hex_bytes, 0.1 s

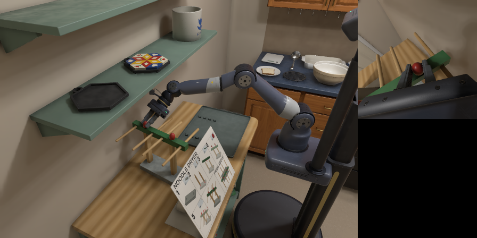R -179 729 992, -65 58 -50, -61 0 79, 26. Base. Camera 1865, -1 58 82, 100 2 0

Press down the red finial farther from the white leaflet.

8008008008008008009A0800800800
